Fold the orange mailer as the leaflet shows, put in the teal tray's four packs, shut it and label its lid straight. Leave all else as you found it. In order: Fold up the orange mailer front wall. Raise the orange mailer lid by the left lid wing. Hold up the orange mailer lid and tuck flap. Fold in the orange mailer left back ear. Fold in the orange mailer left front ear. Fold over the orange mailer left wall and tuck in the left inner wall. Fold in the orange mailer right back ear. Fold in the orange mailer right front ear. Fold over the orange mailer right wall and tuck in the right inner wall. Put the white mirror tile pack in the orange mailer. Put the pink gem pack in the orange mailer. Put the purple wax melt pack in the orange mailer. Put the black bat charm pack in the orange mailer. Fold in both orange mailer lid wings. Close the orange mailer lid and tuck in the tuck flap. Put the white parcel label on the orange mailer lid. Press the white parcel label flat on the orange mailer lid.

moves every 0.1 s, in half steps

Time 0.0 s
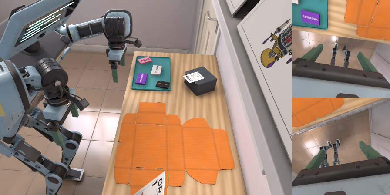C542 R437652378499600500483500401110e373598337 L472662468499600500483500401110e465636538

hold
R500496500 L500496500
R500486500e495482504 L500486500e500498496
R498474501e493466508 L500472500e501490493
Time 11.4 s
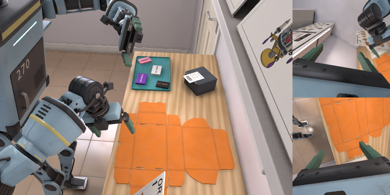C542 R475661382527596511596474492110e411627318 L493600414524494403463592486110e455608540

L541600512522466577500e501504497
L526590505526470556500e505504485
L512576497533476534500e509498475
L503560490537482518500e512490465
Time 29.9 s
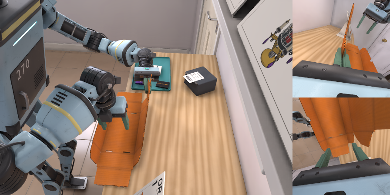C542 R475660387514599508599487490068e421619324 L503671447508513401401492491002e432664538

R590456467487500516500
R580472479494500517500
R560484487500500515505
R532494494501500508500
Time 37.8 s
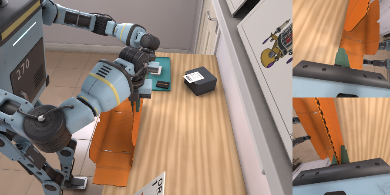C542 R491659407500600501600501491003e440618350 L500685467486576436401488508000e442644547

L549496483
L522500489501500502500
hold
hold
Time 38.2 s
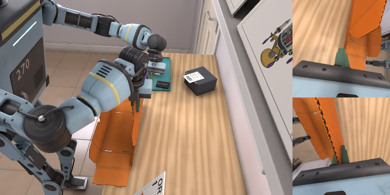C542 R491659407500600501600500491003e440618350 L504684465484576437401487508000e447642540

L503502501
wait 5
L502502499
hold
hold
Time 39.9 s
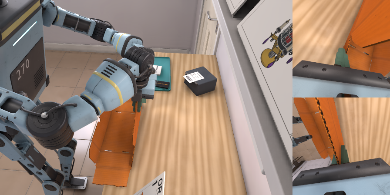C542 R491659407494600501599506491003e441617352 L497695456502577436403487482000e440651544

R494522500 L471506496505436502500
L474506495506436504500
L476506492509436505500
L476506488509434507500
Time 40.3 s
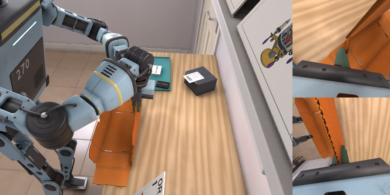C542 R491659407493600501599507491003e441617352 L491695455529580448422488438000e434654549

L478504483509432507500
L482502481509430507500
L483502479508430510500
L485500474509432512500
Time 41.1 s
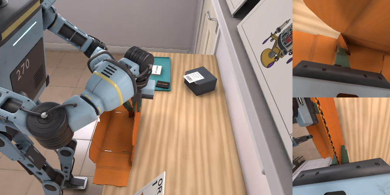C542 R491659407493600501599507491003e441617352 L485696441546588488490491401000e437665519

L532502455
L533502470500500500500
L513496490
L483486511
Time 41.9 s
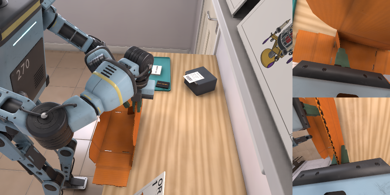C542 R491659407494600501599506491003e441617352 L479686442545589488488493401000e438664519

L450470537525540499500e514476535
L458492529531550497500e515476533
L463504525533558496500
L465506525533560496500
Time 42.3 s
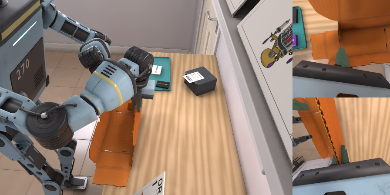C542 R491659407494600501599506491003e441617352 L469682449543590491453513412000e441658526

L464506523534558493500
L464506523534558493500
L464506523532558494500
L466506522532558494500
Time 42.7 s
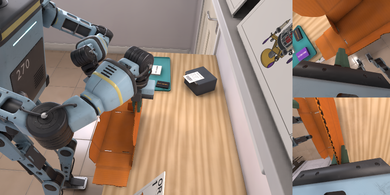C542 R491659407494600501599506491003e441617352 L461683454545589493423535447000e444653532

L466506522532556494500
L466506522532556494500
L473518519530552495500
L484538515526546496500e504482516
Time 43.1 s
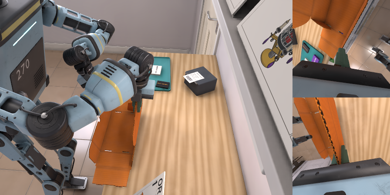C542 R491659407494600501599506491003e441617352 L454685459547588495412546493000e446648535

L500556511518530497500e497494514
L517568504506512500500e490510513
L532548498500504504500
L547510494495504510500
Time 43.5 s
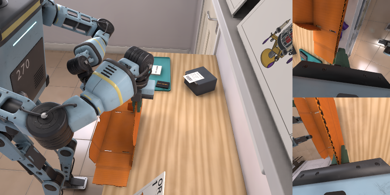C542 R491659407494600501599506491003e441617352 L456697460546589495412546509000e445648538

L555484487493502520500
L550480478495502532500
L540480465497502537500
L528482450499502541500
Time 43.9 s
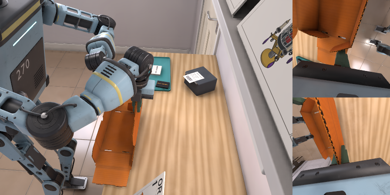C542 R491659407494600501599506491003e441617352 L467694455526596491404527510000e448642537

L512488442503500540500
L496494439505500535500
L483500446505500524500
L478506459506500510500
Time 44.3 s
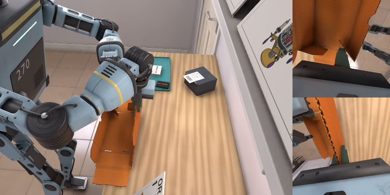C542 R491659407494600501599506491003e441617352 L467692443501600494401502510000e453642522

L476510473506500504500
L477510481504500500500
L491496493
L511472506498500501500
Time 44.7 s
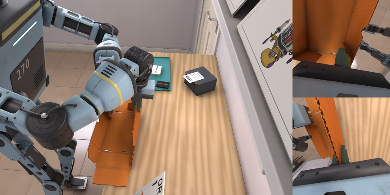C542 R491659407494600501599506491003e441617352 L462693439500600497401500510000e453642516

L526442522496498500500e511466528
L528418532492500497500e513454540
L513436555491500493500
L488484584489500487500
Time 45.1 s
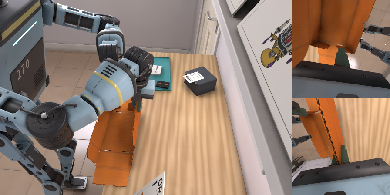C542 R491659407494600501599506491003e441617352 L467679446503600492401504510000e454635526

L478510575491500488500
L488508535
L500502504499500498500
hold
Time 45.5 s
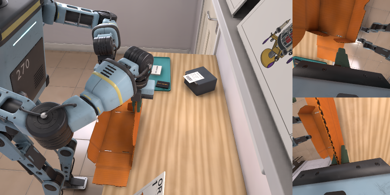C542 R491659407494600501599506491003e441617352 L464680456508599488401510510000e450637538

hold
L489528539489502489500
L479554577477506475500
L478570588466508464500
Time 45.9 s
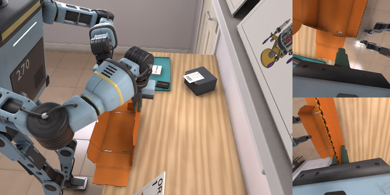C542 R491659407494600501599506491003e441617352 L462684462514597483402516510000e442640551

L485574572462510457500
L491566553467512455500
L494552539474510454500
L497538525478508455500
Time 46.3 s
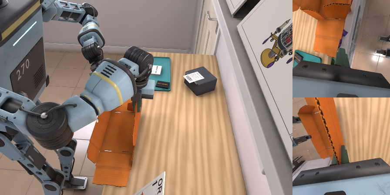C542 R491659407494600501599506491003e441617352 L459699477544578456416553509000e417643575

L503524512484506453500e421530522
L505514502489506451500e424546508
L504512500492504452500e422552498
L504512500491502454500e414558489
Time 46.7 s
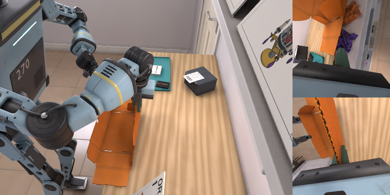C542 R491659407494600501599506491003e441617352 L459704479565554447440579507000e400651578

L504508500491502454500e402562480
L503508501492502458500e398562471
L503506501494500464500e393562458
L501506502495500472500e397554450
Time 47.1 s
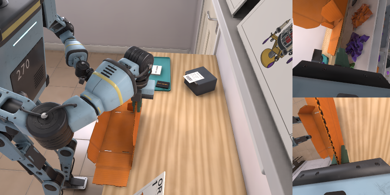C542 R491659407494600501599506491003e441617352 L459705479576529442467594503000e379664572

L500506504499500486500
hold
hold
L502502499
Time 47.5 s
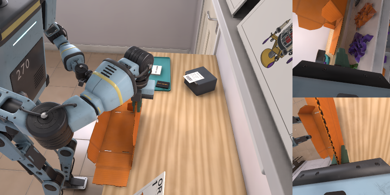C542 R491659407494600501599506491003e441617352 L459706479578524442473596503000e371667568

hold
hold
R496522501500498511500 L504510500501486487500
R500522500500498515500 L507518502503474475500e441548433
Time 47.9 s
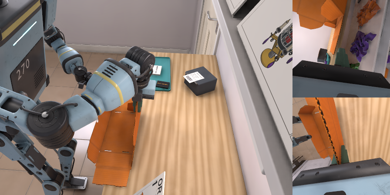C542 R492659407492600502599508492003e441617352 L459708479583519447479598502000e367670564

L523514499503476480500e476540443
L550500496502486489500e521528466
R494522500499500509500 L554482494502496499500e531514486
L536464494501504508500e529498508
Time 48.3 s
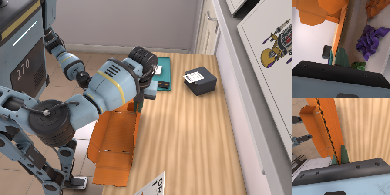C542 R492659407490599502599510491003e442617354 L468705478588514455485599502000e368676556

L522452491499508513500e549478539
L513452489498510518500e579460559
L510454487498510522500
L504460483497514531500
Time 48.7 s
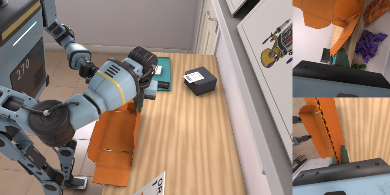C542 R492659407490599502599510491003e442617354 L471695476582526448471596502000e382669566

L498464479496516538500
L495468481497516542500
L493468477500514543500
L493464471501510547500
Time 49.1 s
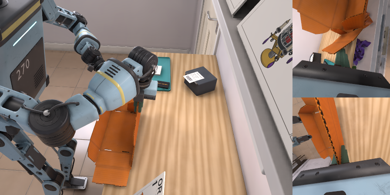C542 R492659407490599502599510491003e442617354 L470687472565548441444582505000e402655574

L492462462506504547500
L489462455512494547500
L486464448517488543500
L486468443519488533500
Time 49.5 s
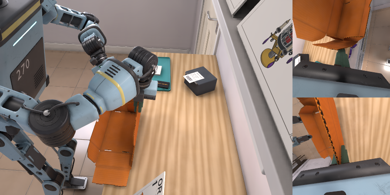C542 R492659407490599502599510491003e442617354 L467680463550569448422562507000e421651566

L487476440520488524514
L487482439522486517506
L485490446520488512517
L484500463514492508500
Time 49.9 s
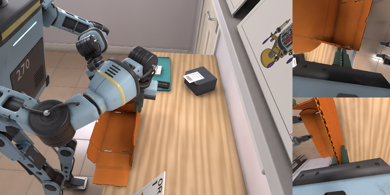C542 R492659407490599502599510492003e442617354 L464676450543583465413548509012e437655544

L484510481507494502540
L485514489503496497526
L483516489502498493534
L484516491502498493500
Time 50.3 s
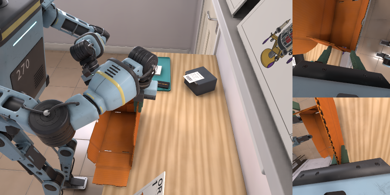C542 R492659407490599502599510491003e442617354 L460679448546583468414551508066e438658538

L486516491503498492528
L489518487504498488500
L499520481504496483500
L513520478506492478493e505508464
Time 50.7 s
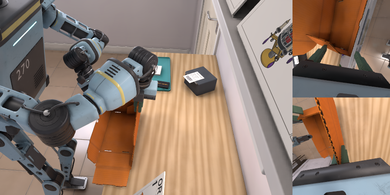C542 R492659407490599502599510491003e442617354 L458683445556578473420560507087e437661534

L523514476509490475472
R494522500 L527510475509490475500
L523512476512490487467
L513518478514490509500
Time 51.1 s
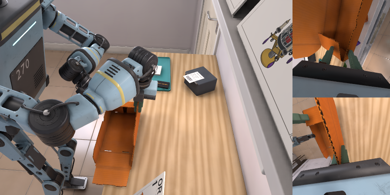C542 R492659407490599502599510491003e442617354 L463685440567572484428569507041e439662524

L507524480519490531490
L501530487522490551490
L497528497522498556508
L490524506520514546500e518480486
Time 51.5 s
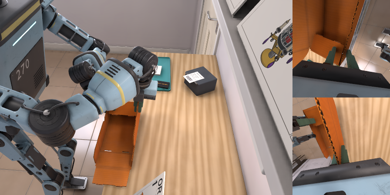C542 R492659407490599502599510491003e442617354 L462691438539592499409538513041e440662513

L486520514519532533527e536456514
L491514521516548519500e538446532
L497510525513558512511e527456541
L498508529514564508500
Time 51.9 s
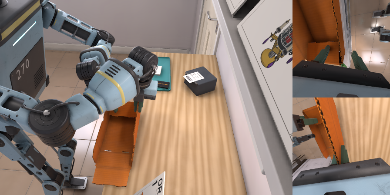C542 R492659407490599502599510491003e442617354 L460693442526596498417524550070e447653517

L505506528514566503500
L510506526517566500500
L516504524519566499500
L521502520519566499500
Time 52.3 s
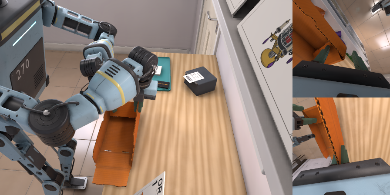C542 R492659407490599502599510491003e442617354 L462693447526597497452515586070e450646524

L527502515517566495493
L533502508518564491500
L542502498519558484480
L555502492518548474500
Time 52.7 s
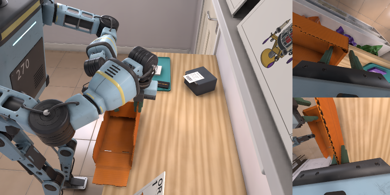C542 R492659407490599502599510491003e442617354 L470693447533594497497505600050e453638526

L567506489511536463489
L576508492504518455500
L578504495500506455494
L566498500498500462500
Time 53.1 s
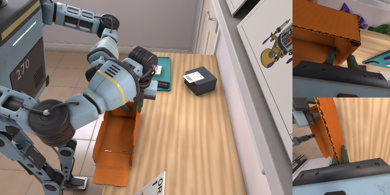C542 R492659407490599502599510491003e442617354 L485694445560580494511500599034e454637524

L547494505496500474483
L523496504497500488500
hold
L507500502501498497500
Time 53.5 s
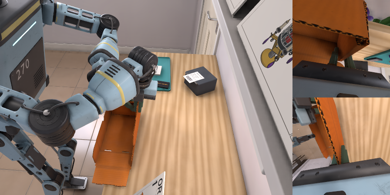C542 R492659407490599502599510491003e442617354 L488693446566575492511501599019e454637525

L505500502501498497490
L505502502500498500490
L505502502500498500492
L505504502502498499492
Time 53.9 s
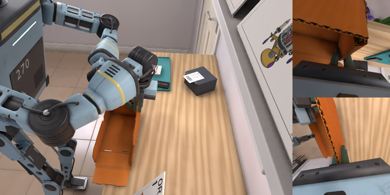C542 R492659407490599502599510491003e442617354 L489693446566574492510501599014e454637525

L504504500502500499492
L504504500502500499493
L504504500503498501493
L504504500503498501494
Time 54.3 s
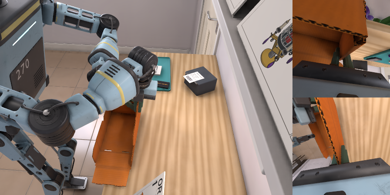C542 R492659407490599502599510491003e442617354 L489693446566574492510501599011e454637525

L504504499502500499494
L504504499502500499494
L504504499503500501495
hold
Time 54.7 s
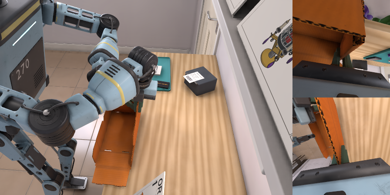C542 R492659407490599502599510491003e442617354 L489693447567574493510500599009e454637525

hold
L505510496
L504516494
L505522496
L505528496
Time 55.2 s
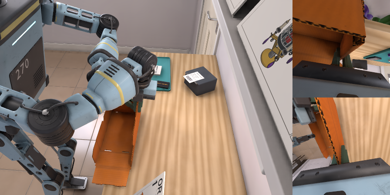C542 R492659407490600502599510491003e442617354 L489693447567574493510499599009e454637525

L505532496499498503505
L502532495
L502530495
L502528495498500501505
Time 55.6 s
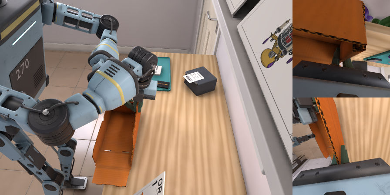C542 R492659407490599502599510491003e442617354 L489695447566575494510500599010e454638525

hold
hold
L505524496
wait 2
R496512500 L505512496499500496490
